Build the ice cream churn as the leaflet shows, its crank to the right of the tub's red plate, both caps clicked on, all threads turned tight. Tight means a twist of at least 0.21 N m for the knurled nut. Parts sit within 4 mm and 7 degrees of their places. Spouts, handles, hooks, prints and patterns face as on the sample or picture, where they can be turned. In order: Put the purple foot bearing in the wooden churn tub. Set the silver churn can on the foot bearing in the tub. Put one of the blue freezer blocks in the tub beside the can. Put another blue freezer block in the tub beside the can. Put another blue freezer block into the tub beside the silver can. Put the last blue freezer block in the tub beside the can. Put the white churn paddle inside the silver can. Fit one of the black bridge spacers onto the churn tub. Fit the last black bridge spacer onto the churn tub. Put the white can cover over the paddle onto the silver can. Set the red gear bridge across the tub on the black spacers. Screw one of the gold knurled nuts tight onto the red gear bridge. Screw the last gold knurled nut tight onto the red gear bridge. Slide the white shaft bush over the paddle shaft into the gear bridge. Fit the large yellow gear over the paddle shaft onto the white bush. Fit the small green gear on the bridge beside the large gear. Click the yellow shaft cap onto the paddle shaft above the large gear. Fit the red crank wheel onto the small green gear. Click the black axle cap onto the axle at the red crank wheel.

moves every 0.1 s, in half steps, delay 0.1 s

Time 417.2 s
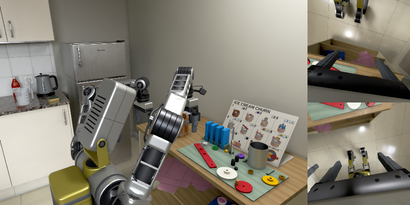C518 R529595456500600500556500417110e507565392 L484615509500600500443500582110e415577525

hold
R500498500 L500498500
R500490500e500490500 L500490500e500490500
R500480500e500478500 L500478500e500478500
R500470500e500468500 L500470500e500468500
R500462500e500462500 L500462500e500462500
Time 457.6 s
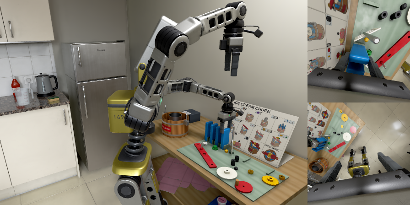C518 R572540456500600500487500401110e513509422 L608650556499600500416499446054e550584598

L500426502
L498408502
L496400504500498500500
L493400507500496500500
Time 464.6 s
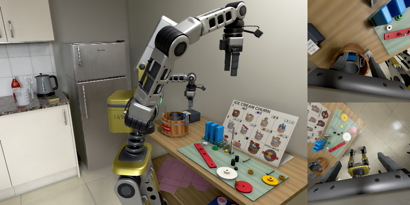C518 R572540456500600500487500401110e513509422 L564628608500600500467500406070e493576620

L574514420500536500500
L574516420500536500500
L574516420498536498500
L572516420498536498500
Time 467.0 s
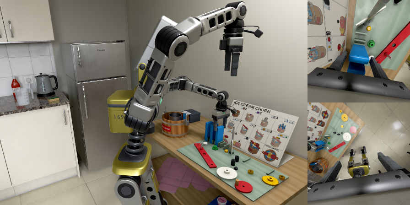C518 R572540456500600500487500401110e513509422 L602650565500600500413500451069e543582605

L500500500500500500460
L500500500500500500460
L500500500500500500490
L500500500500500500490
L500500500500500500490
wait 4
L500490500
L500474500
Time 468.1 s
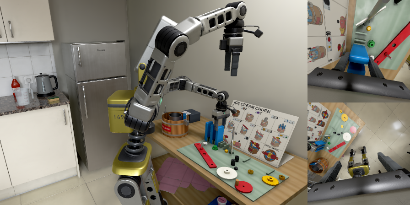C518 R572540456500600500487500401110e513509422 L602650565500600500413500451055e543582605

L500448500
L500426502
L498410504
L495400506
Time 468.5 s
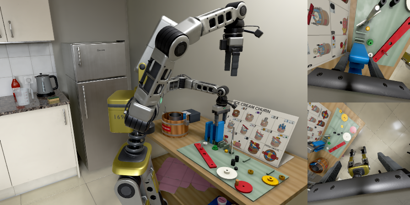C518 R572540456500600500487500401110e513509422 L602640566500600500413500451055e542579606

L491400509500502500500
L487406515500506500500
L475422528500508500500
L462442543500510500500
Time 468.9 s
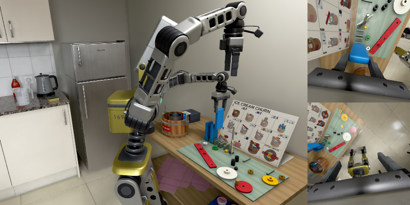C518 R572540456500600500487500401110e513509422 L600618568500600500412500453055e540574607

L449468558500514500500
L440486569500518500500
L435494576500520500500
L431496578500520502500
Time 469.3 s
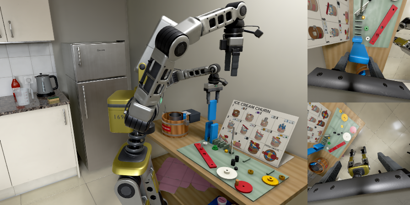C518 R572540456500600500487500401110e513509422 L589610580501600500407501462055e528573614

L431498578500520502500
L433498578500520500500
L433498578500520500500
L431498578500520500500e419514507
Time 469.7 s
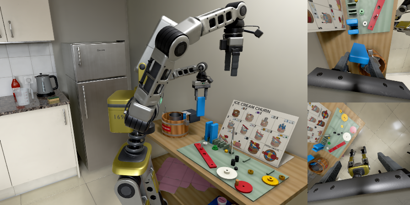C518 R572540456500600500487500401110e513509422 L574609598500600500403500477055e508575620

Re500504502 L431498578500520500500e426520501
L433498576500520502500e428512497
L433500576500520502500e428492495
L431502578502520500500e427478489
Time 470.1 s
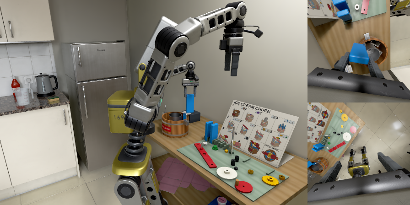C518 R572540456500600500487500401110e513509422 L559609615500600499400500492055e491578620

Re500500500 L433502576502520500500e429468484
L437506573500520500500e441458483
L448512562500516500500e455466484
L460516547500512500500e467480487
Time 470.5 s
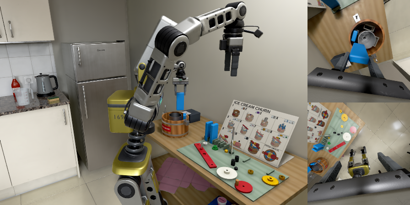C518 R572540455500600500487500401110e513509422 L544610632500600500400500508055e475571617

L475518528
L489514513502504500500
L498508504
L500502500500500500500
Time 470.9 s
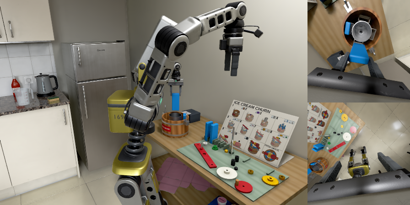C518 R572540456500600500487500401110e513509422 L538614639500600500401500514055e471569615

hold
hold
L502502500
L502508500
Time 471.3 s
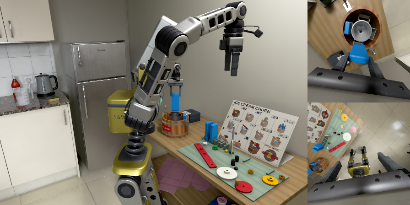C518 R572540456500600500487500401110e513509422 L538614640500600500401500514055e471569615

L500522502
L500536502
L500548502
L500554500
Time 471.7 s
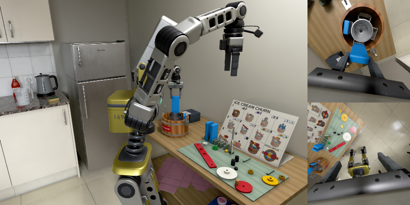C518 R572540456500600500487500401110e513509422 L538620640500600500401500514055e470569615

L500550500e498508500
L500540500e498508500
L500528500e498506500
L500520500
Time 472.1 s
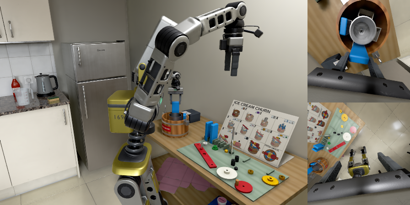C518 R572540456500600500487500401110e513509422 L538631640500600500401500514055e470571615

L500512498
L500506498
hold
hold
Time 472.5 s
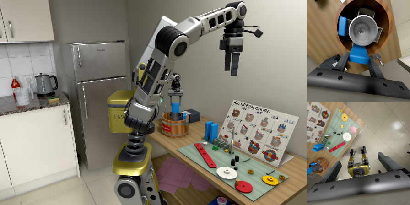C518 R572540456500600500487500401110e513509422 L538634640500600500401500514055e471571615

hold
L500506500
L500514500
L500528500
L500540500
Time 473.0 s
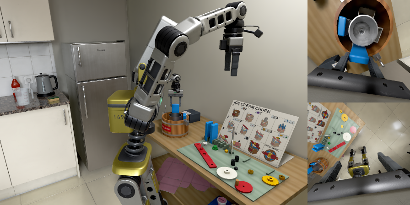C518 R572540456500600500487500401110e513509422 L538635640500600500401500514055e471571615

L500544502
L500544502
L500536500e504512502
L500526498
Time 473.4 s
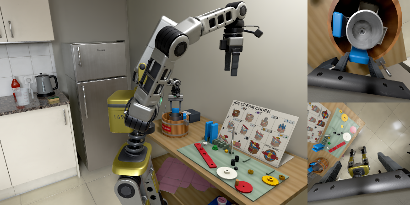C518 R572540456500600500487500401110e513509422 L538645640500600500401500514055e473572616

L500516498
L498508500
hold
hold
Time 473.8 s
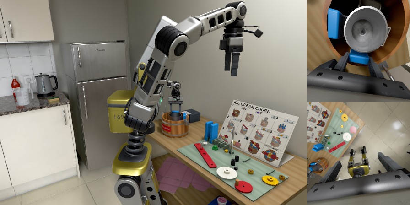C518 R572540455500600500487500401110e513509422 L538649640500600500401500514055e473573616

L500502500500500500510
L500502500500500500507
hold
hold
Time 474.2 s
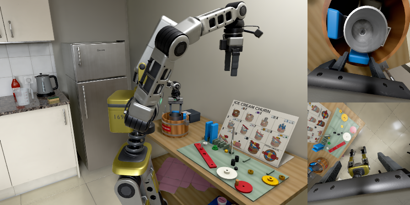C518 R572540456500600500487500401110e513509422 L538649640500600500401500514061e473573616

L500498500
L500488500
L500476500
L504456496500498500500
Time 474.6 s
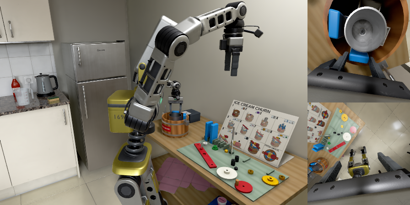C518 R572540456500600500487500401110e513509422 L538647640500600500401500514061e473573616

L511440489500496500500
L525440472498492500500
L538448453496486500500
L554464439494480501500e533506511
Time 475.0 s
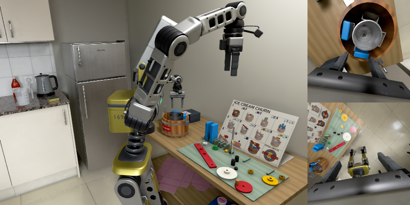C518 R572540456500600500487500401110e513509422 L542635635500600499400500509061e472571616

L565476428492478501507e547510514
L572482420492476499500e557510515
L572484420492476499500e559510513
L572488420492476499500
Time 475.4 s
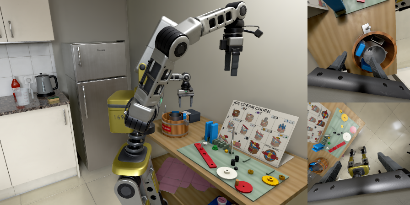C518 R572539456500600500487500401110e513509422 L556630619501600494400500492068e482573619

L572494420492474499500
L572502420492474497500
L572508420492476497500
L572514420492476497500
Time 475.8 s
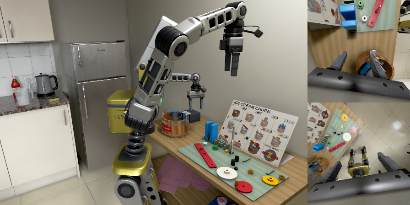C518 R572540456500600500487500401110e513509422 L572629601503599489404500473068e497574621

L571518422492476497500
L571520424492476495500
L569522426494476495500
L556524437494480497500
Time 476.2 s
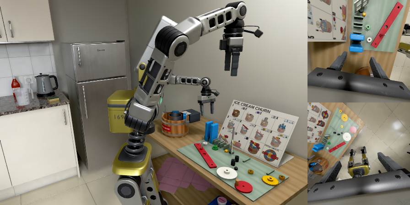C518 R572540456500600500487500401110e513509422 L588633584508598484410500456068e514577619

L542526454496484498500
L526522474498490498500
L511516487498496498500
L502508496
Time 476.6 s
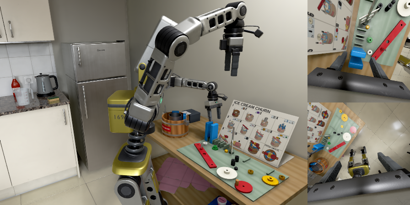C518 R572540456500600500487500401110e513509422 L596638575510598483415500447068e525580615

L500502500
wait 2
L500504500
L500512500
L500524500
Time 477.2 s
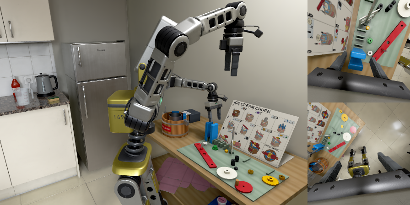C518 R572540456500600500487500401110e513509422 L596639574511598482415500447068e525580615

L500532502
L498536502
L498536502
L498528502
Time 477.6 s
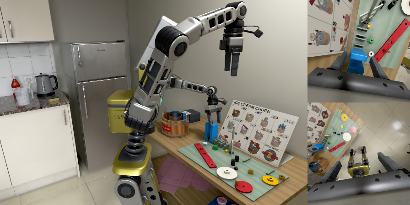C518 R572540456500600500487500401110e513509422 L596646574511598482415500447068e526581615

L500516500
hold
L500502500
L500500500500498500460
